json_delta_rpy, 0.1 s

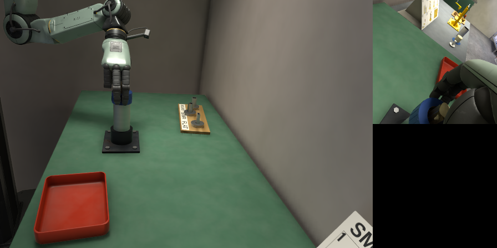R 346 -288 948, 0 0 -100, -19 -98 0, 69, tips 19 12 149, 31 100 150, 8 100 150, -13 48 79. Camera 208 -1134 1245, 36 84 -41, 93 -35 10

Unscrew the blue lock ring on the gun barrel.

{"arm": {"position": {"x": 0.2, "y": -0.8, "z": -0.1}, "rotation": {"roll": -0.1, "pitch": 0.0, "yaw": -6.3}, "grip": 0.56, "thumb": {"thumb_x": -0.1, "thumb_y": 4.5, "thumb_z": 0.0}, "index": {"index_x": 0.0, "index_y": -3.9, "index_z": 0.0}, "middle": {"middle_x": 0.0, "middle_y": -4.1, "middle_z": 0.0}}}
